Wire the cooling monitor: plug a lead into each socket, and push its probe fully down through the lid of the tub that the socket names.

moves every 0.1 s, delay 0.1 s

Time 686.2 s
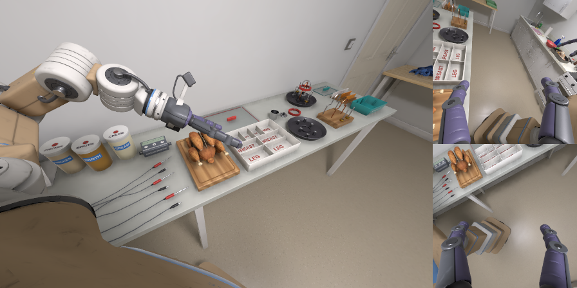C545 R601562241489585552598518491126t500426646i500574647e612510148 L515565320588548494516459410126t500575646i500426647e401547326 E535544

E608502
E574502
hold
hold
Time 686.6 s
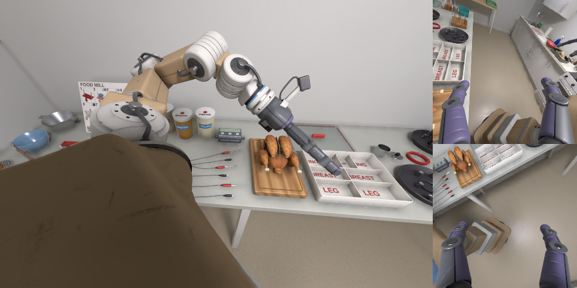C546 R595562189517585550580518443126t500426646i500574647e557509104 L560565301572548451469459414126t500575646i500426647e465547363 E565545

hold
hold
hold
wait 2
L500505506495497503500t500489500i500511500
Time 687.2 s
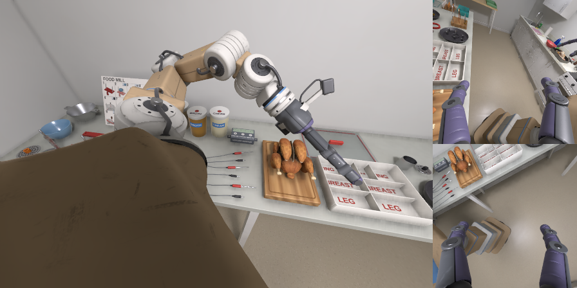C546 R594562186518585550578518440126t500426646i500574647e553509102 L563565299571548448466459416126t500575646i500426647e470547365 E567545

L501511514489494506500t500488500i500512500
L501517521483490508500t500489500i500511500
L500520524479487511500t500493499i500510499
L498521526475485513500t500494500i500511500
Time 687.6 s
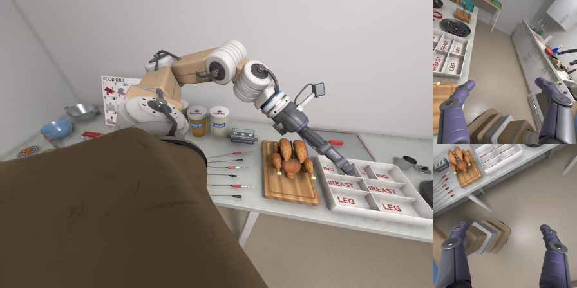C546 R594562186518585550578518440126t500426646i500574647e553509102 L564569304571546447476444420108t500563646i500438647e464547364 E567545

L497522526472484515500t500494500i500511500
L495521525471483516500t500494500i500512500
L494520523471483516500t500493500i500512496
L493518521471484515500t500493500i500512491
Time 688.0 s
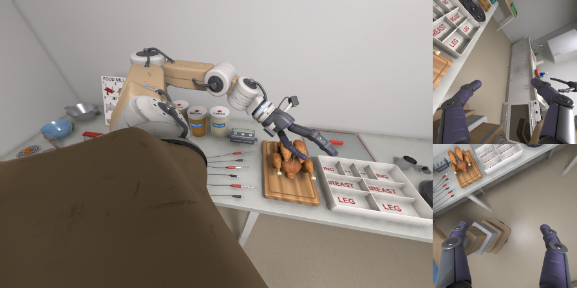C546 R594562186518585550578518440126t500426646i500574647e553509102 L563580316575540447512413452084t500554646i500453647e454543361 E567545

L493517520471485515500t500492500i500513485
L492517518471485516500t500492497i500511488
L491516517471485516500t500492494i500510493
L491515517470485516500t500492491i500510498
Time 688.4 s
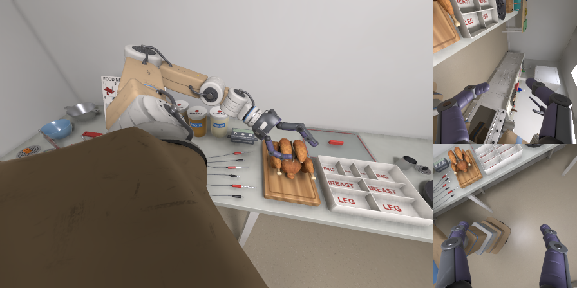C546 R594562186518585550578518440126t500426646i500574647e553509102 L560587324578535448536407492060t500545646i500468633e451542360 E567545

L491515517470485516500t500488487i500512499
L491514516471486516500t500489489i500506499
L491514515471486516500t500492494i500506500
L490514515470485516500t500495498i500503500
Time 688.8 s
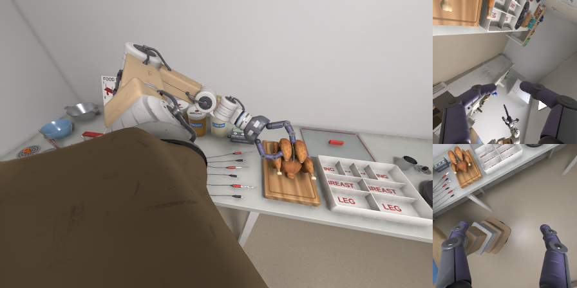C546 R594562186518585550578518440126t500426646i500574647e553509102 L556594333581531451554430546033t500530631i500480631e450541360 E567545

L490514514470485516500t500495500
L490513514470485516500t500495500
L490513513470485516500t500493500
L490513513470485516500
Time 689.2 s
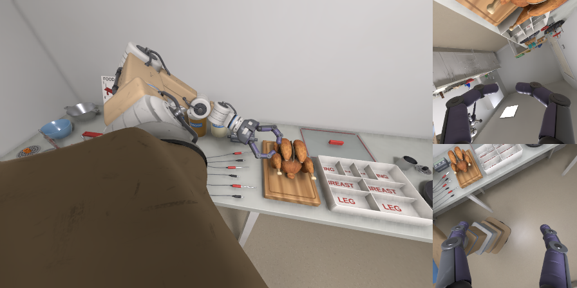C546 R594562186518585550578518440126t500426646i500574647e553509102 L552601339585530456552472581025t500524630i500482631e450542360 E567545

L490513513471485516500t500496500
L490512513470484516500t500500499i500503499
L489512514470483516500t500498498i500508497
L489513513471483515500t500499499i500502499
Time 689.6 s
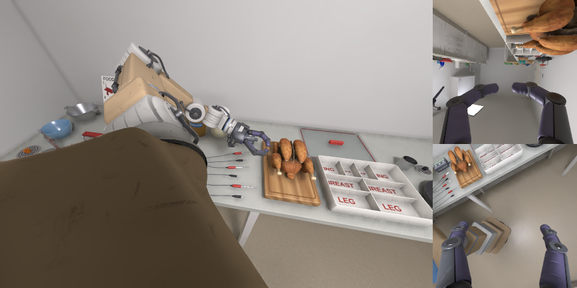C546 R594562186518585550578518440126t500426646i500574647e553509102 L548607345587532462532522592019t500520630i500484630e449542360 E567545

L489513512471483515500t500499501i500497501
L490512512471483515500
L489512513470482515500i500497501
L489512512471481514500
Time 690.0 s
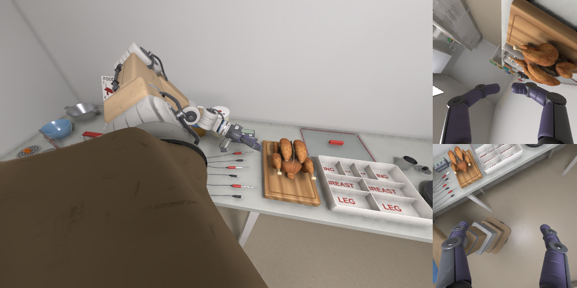C546 R594562186518585550578518440126t500426646i500574647e553509102 L544613352588537469501564577019t500518630i500483630e449542359 E567545

L489513511472481514500
L489513512472480513500
L489513512472479513500
L489513512472479513500
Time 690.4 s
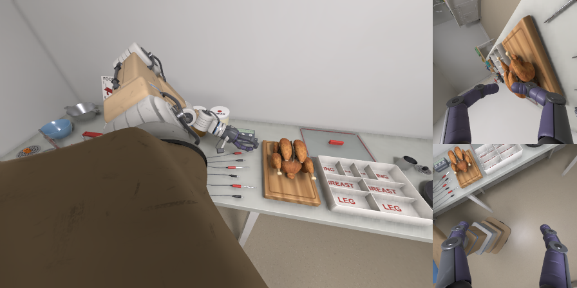C546 R594562186518585550578518440126t500426646i500574647e553509102 L540619357588542477471585545019t500519630i500483631e448542359 E567545

L489514512472478512500
L490514511473478511500
L490514511474477511500
L489514512474476511500
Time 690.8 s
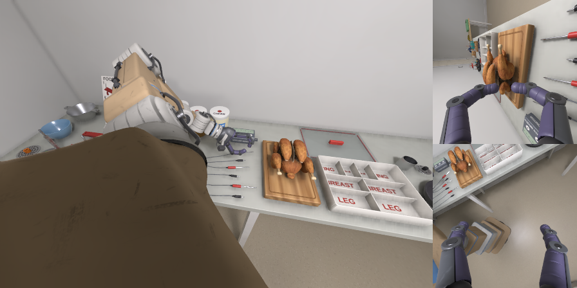C546 R594562186518585550578518440126t500426646i500574647e553509102 L536625362585550486449586495019t500519630i500483631e448542359 E567545

L489515512474476510500
L490517512475475510500
L490519512475474509500
L490519512476474508500
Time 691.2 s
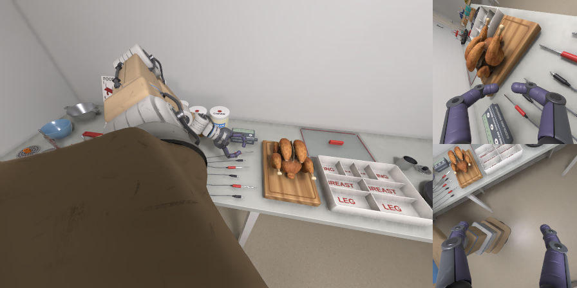C546 R594562186518585550578518440126t500426646i500574647e553509102 L531634369580560496450563440019t500519630i500483631e449543359 E567545

L491521511476473508500
L492523512476472508500
L494525511478472507500
L497526510481474506500
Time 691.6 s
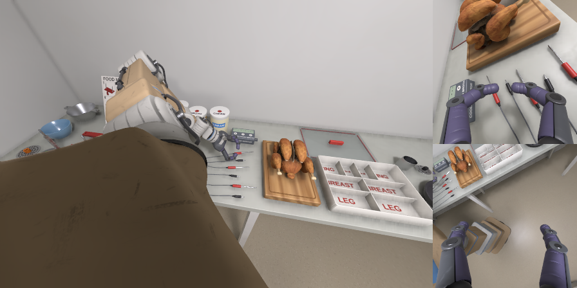C546 R594562186518585550578518440126t500426646i500574647e553509102 L527645375573569503476530408019t500519630i500483631e451548360 E567545

L501525507484478505500
L504522504488484503500
L505517502493490502500
L503509500497495501500
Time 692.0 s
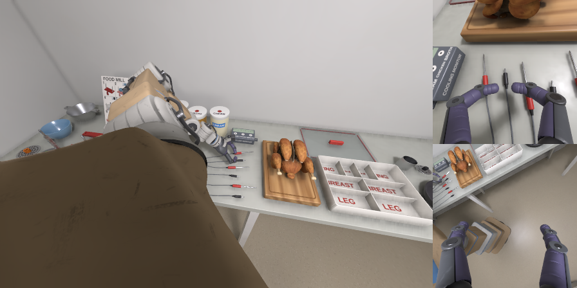C546 R594562186518585550578518440126t500426646i500574647e553509102 L527655378567574508501510400019t500519630i500483631e454554360 E567545

L501502499
hold
hold
hold
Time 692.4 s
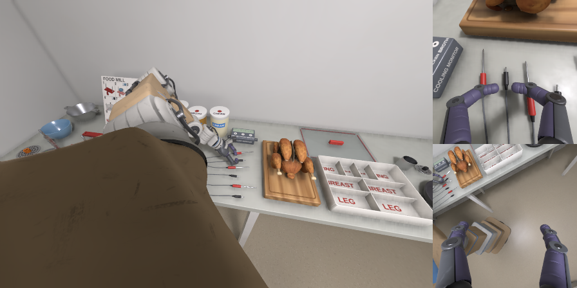C546 R594562186518585550578518440126t500426646i500574647e553509102 L528657378566574509505507400019t500519630i500483631e455557360 E567545

hold
L500497499
L500496498
hold
L499498499
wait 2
L500500499
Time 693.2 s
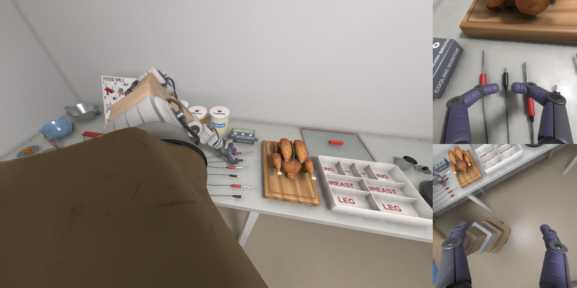C546 R594562186518585550578518440126t500426646i500574647e553509102 L528657378566574509505507400019t500519630i500483631e455556360 E567545

L502501499
L503502499
L503503500
L503504499
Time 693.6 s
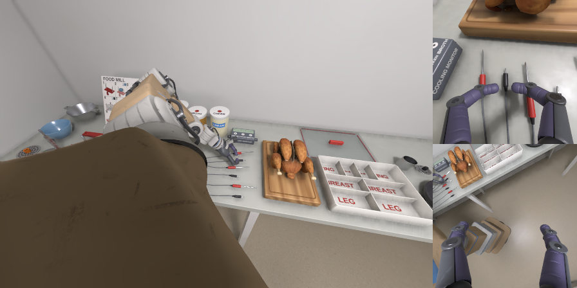C546 R594562186518585550578518440126t500426646i500574647e553509102 L529658378566574509505507400019t500519630i500483631e456557360 E567545

L503503499
L503503499
L503503499
L503503499
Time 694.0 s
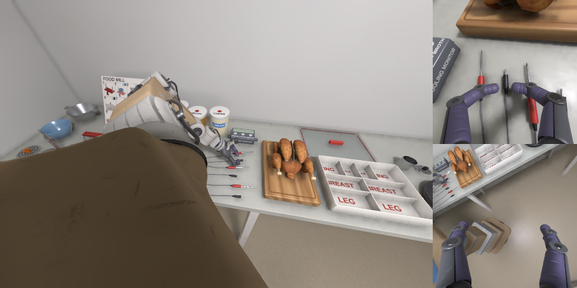C546 R594562186518585550578518440126t500426646i500574647e553509102 L531660378566574508505507400019t500519630i500483631e457560360 E567545

L502503500500500501500e506502501
L502503500
L502503499
L501504498
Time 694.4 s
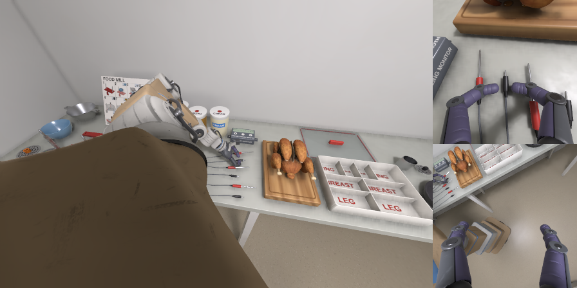C546 R594562186518585550578518440126t500426646i500574647e553509102 L532662378566575508505507400019t500519630i500483631e459561360 E567545

L500504499
L500503500
L500503499
L501503499
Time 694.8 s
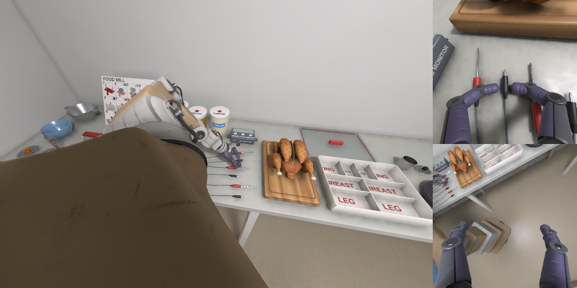C546 R594562186518585550578518440126t500426646i500574647e553509102 L533664378566575508505507400019t500518630i500483631e460563360 E567545

L499498499
hold
L500498500
hold
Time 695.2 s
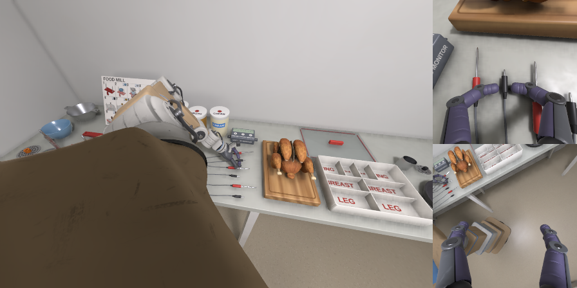C546 R594562186518585550578518440126t500426646i500574647e553509102 L533664378565575508505507400018t500518630i500483631e460563360 E567545

hold
hold
Lt500494500i500505500
hold
Li500505500
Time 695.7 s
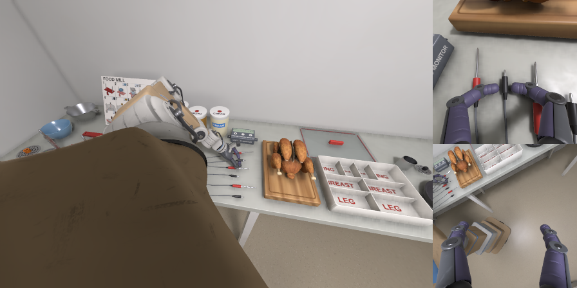C546 R594562186518585550578518440126t500426646i500574647e553509102 L533664378566575508505507400017t500517630i500483631e460563360 E567545

Lt500497500i500505500
Lt500497500i500505500
Lt500502500i500501500
Lt500495496i500511493
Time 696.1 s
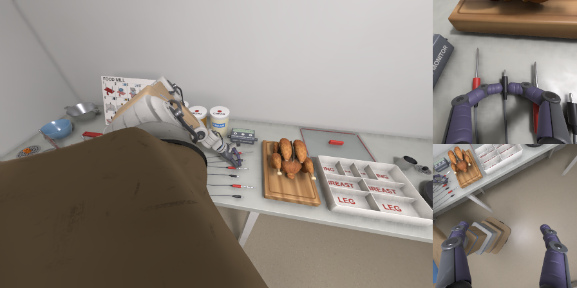C546 R594562186518585550578518440126t500426646i500574647e553509102 L533664378566575508505507400006t500512630i500489631e460563360 E567545

Lt500487490i500521484
Lt500482486i500526478
Lt500483488i500524481
L499496499t500485490i500522485
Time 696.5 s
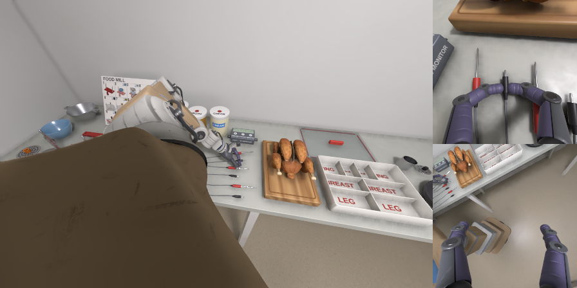C546 R594562186518585550578518440126t500426646i500574647e553509102 L533664378566575508505507400005t500512629i500490630e460563360 E567545

L499488501502500500500t500489493i500517490
L500480504506500500500t500490494i500516491
L499476509515499502500i500516490
L499475513523498506500
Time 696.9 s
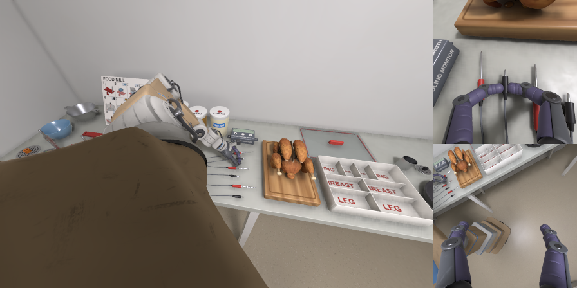C546 R594562186518585550578518440126t500426646i500574647e553509102 L533659380565575514505514401005t500512630i500490631e457558361 E567545

L499476516527497511500
L499480518530498515500
L499484519529500520500t500488491i500519487
L499487519526502524500t500485490i500522484
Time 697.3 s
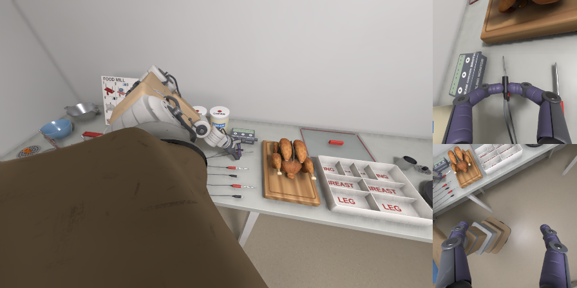C546 R594562186518585550578518440126t500426646i500574647e553509102 L532650388551573546501553415005t500512630i500490631e458556361 E567545

L500488520522503527500t500484488i500524481
L500489520519504530500t500482486i500527478
L500490520516506531500t500480484i500529475
L500491520513508533500t500479484i500530474
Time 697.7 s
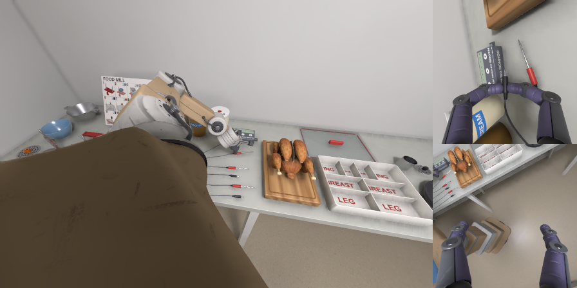C546 R594562186518585550578518440126t500426646i500574647e553509102 L531646396528571564475570433005t500512630i500490631e464560362 E567545

L499492520509509534500t500478483i500531473e540512499
L499493521506510534500e540509498
L499494522504512534500e537506497
L498497521502513533500e533504496
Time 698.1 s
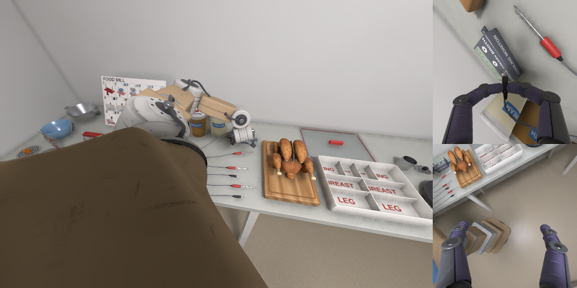C546 R594562186518585550578518440126t500426646i500574647e553509102 L531642407502568573430553452004t500511630i500490631e482565361 E567545

L497497523500515532500
L498499523499516530500
L498501522498515525500
L498503518498512519500
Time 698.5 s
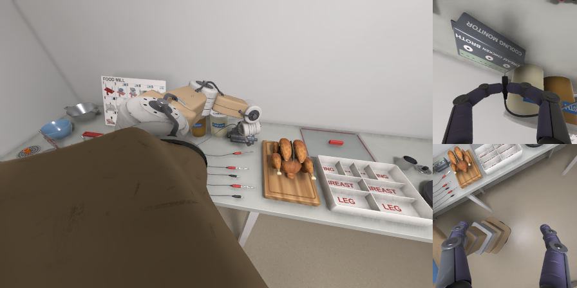C546 R593562186518585550578518440126t500426646i500574647e553509102 L530642416489566574407519469004t500511630i500490631e490565360 E567545

L498505512499508511500
L499507507500504505500
L498504503t500482486i500528478
Lt500485489i500524483
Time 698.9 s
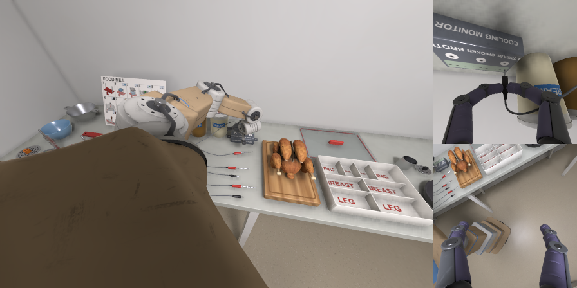C546 R593562186518585550578518440126t500426646i500574647e553510101 L529645422486565575402500481004t500511630i500490631e494566359 E567545

Lt500488492i500519488
Lt500489492i500517489
hold
hold
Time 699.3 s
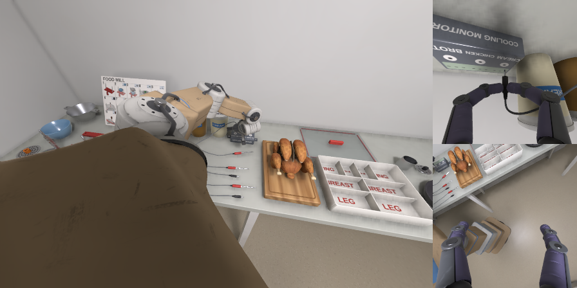C546 R593562186518585550578518440126t500426646i500574647e553510102 L529645422486565575402500481004t500511631i500490631e494566359 E567545

hold
L498499499
hold
hold
hold
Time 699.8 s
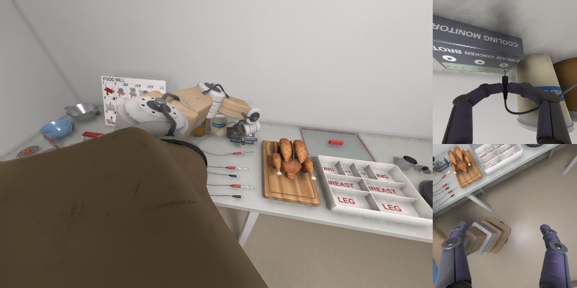C546 R593562186518585550578518440126t500426646i500574647e553509102 L529645422486565575402500481004t500511630i500490631e494566359 E567545

L500499500
L500500500500500499500
L500501500
L499502500501500499500
L499502499
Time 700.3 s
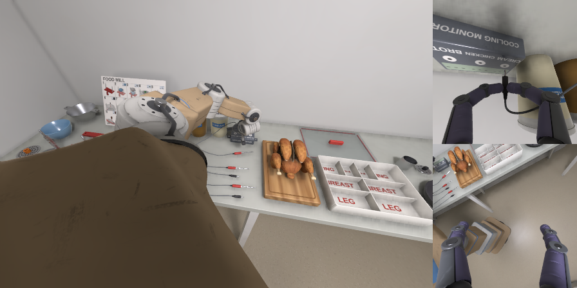C546 R593562186518585550578518440126t500426646i500574647e553509102 L529646423486565575402501481004t500511630i500490631e494566359 E567545

L499502499
L499503499
L499503499
L499501499
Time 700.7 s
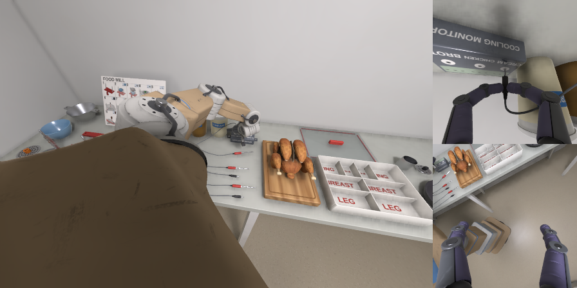C546 R593562186518585550578518440126t500426646i500574647e553509102 L529648423487565575402502481004t500511630i500490631e494567359 E567545

L499501499
L499501499
L499501499
L499502499t500487491i500520486
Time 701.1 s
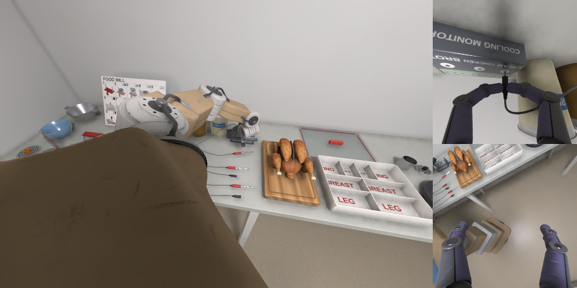C546 R593562186518585550578518440126t500426646i500574647e553509102 L529649423487565575402502481004t500511630i500490631e495568358 E567545

L499503499t500485489i500523483
L499503499t500483487i500526480
L499502499t500481485i500528477
L499502499t500479484i500530474
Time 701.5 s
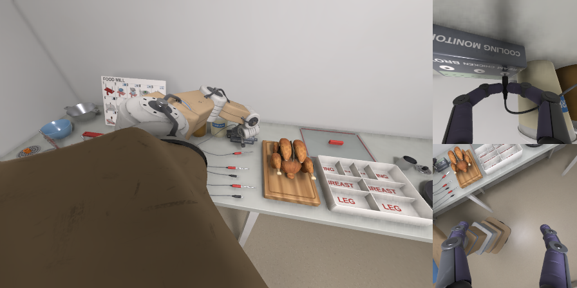C546 R594562186518585550578518440126t500426646i500574647e553509102 L529650423487564575402502481004t500511630i500490631e495568358 E567545

Lt500479482i500532472
hold
hold
Lt500484489i500525482
L499500499t500495497i500508496
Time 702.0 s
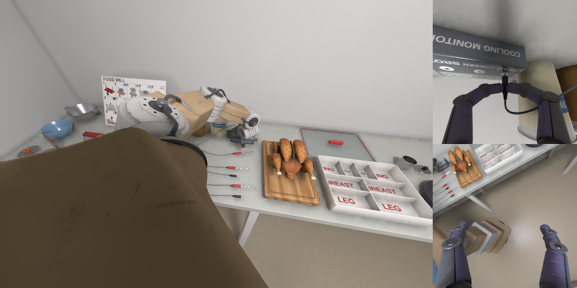C546 R594562186518585550578518440126t500426646i500574647e553509102 L529650423487564575402502481004t500511630i500490631e495569358 E567545

L499499499498501500500t500501500i500499500
L499497500496501499500t500504500i500497500
L499492501491500498500t500506500i500494500
L498488502485501498500t500505500i500494500
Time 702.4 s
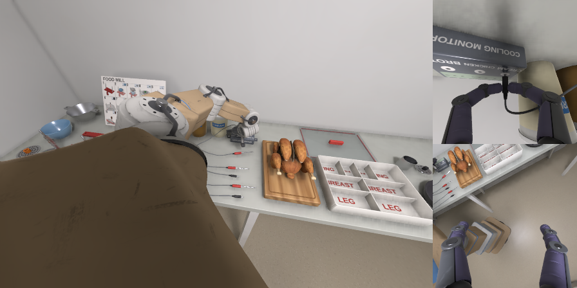C546 R594562186518585550578518440126t500426646i500574647e553509102 L529650422488568572402502482009t500514630i500488631e494568358 E567545

L498488501482501498500t500502500i500497500
L498490501483501498500
L499494500490501499500t500499500
L500496499
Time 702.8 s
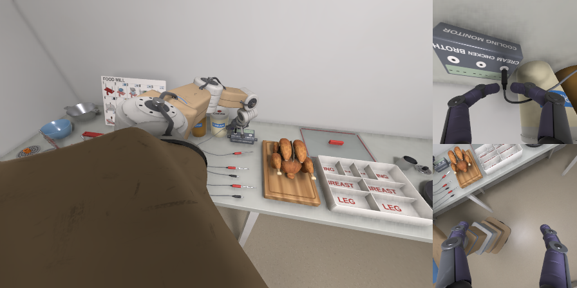C546 R593562186518585550578518440126t500426646i500574647e553509101 L529646423491584554401500483016t500517630i500484631e493562360 E567545

L500498498499500500500
hold
hold
Lt500495500i500506500
hold
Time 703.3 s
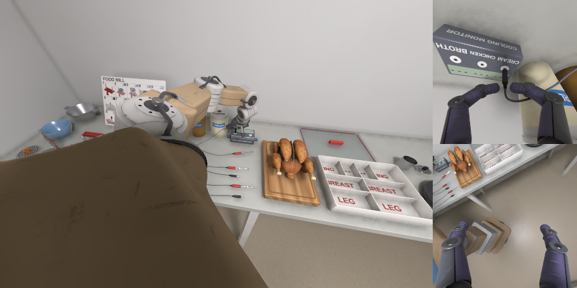C546 R593562186518585550578518440126t500426646i500574647e553509101 L529646423491584553401500484015t500516630i500484631e493562360 E567545

Li500506500
Lt500496499i500506499
Lt500497500i500506500
Lt500501499i500503499
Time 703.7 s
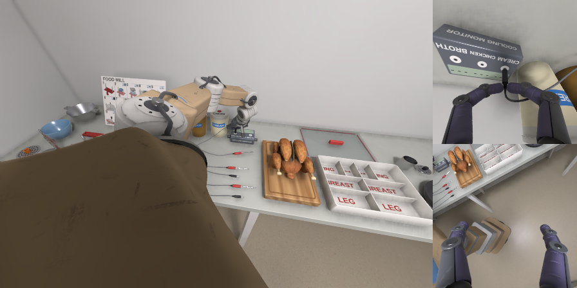C546 R593562186518585550578518440126t500426646i500574647e553509101 L529646423491584553401500483003t500511630i500491631e493562360 E567545

Lt500493495i500513492
Lt500484488i500524480
Lt500478483i500531471
L498500499501499500500
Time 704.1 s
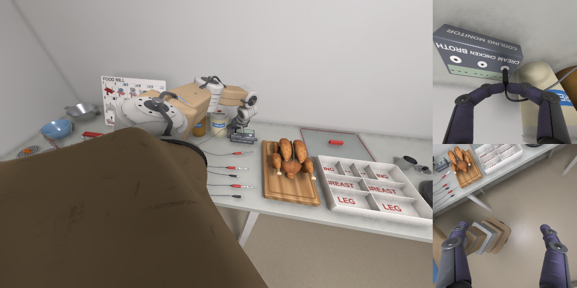C546 R593562186518585550578518440126t500426646i500574647e553509101 L529646423491584553401500483001t500511630i500492631e493562360 E567545

L498501499
L498502499
L498504499
L498507499
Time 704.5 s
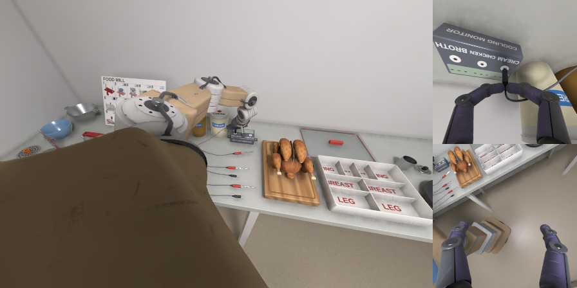C546 R594562186518585550578518440126t500426646i500574647e553510102 L529646423491584554402501482001t500510630i500492631e494562361 E567545

L498509500
L498510500
L497510499
L497511500
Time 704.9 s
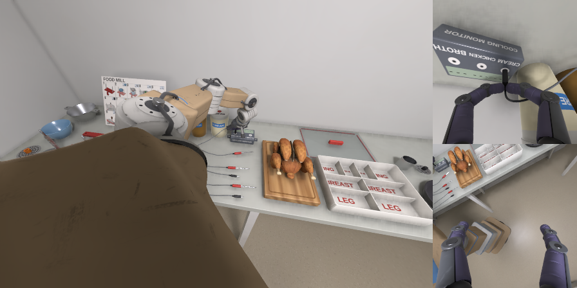C546 R594562186518585550578518440126t500426646i500574647e553509103 L529648424491583554402501482001t500510630i500492631e495563361 E567545

hold
L497508499
L498505499
L498502499
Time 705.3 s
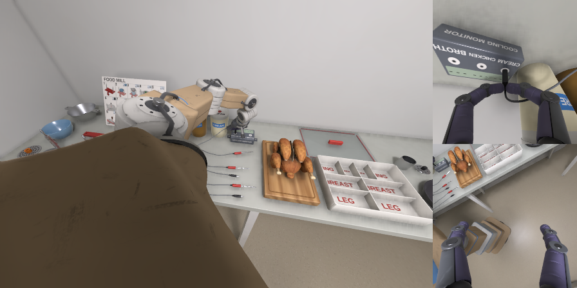C546 R594562186518585550578518440126t500426646i500574647e553509103 L529648424491584554402501482001t500510629i500492631e495563361 E567545

L498500499
L498500499
hold
L498500499
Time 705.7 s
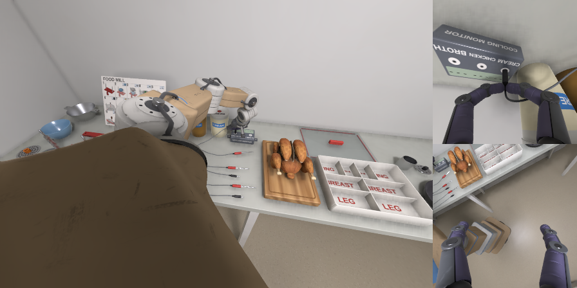C546 R594562186518585550578518440126t500426646i500574647e553509102 L529647423491584554402500483001t500510630i500492631e494563360 E567545

hold
L499499499
hold
hold
hold
L499498499
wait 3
Lt500478483
Lt500481485i500529475
Lt500493494i500514488
Lt500506500i500496497
Lt500509500i500489499
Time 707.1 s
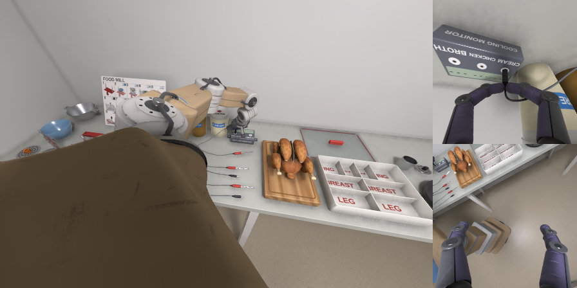C546 R593562186518585550578518440126t500426646i500574647e553509101 L529647423491584554402500483001t500510630i500492631e494563360 E567545

Lt500510500i500487500
Lt500506500i500491501
Lt500502500i500497501
hold
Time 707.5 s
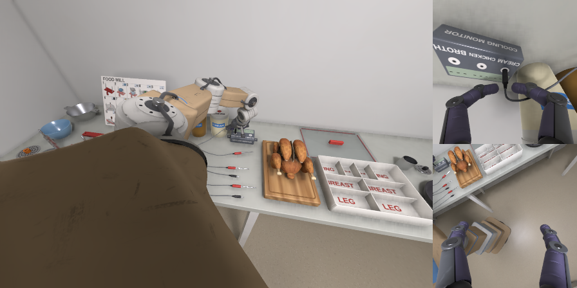C546 R593562186518585550578518440126t500426646i500574647e553509101 L529647423491584554402500483021t500520630i500482630e494563360 E567545

L499494494t500499500
L499487485
L497484477501497495500
L494485472503492486500
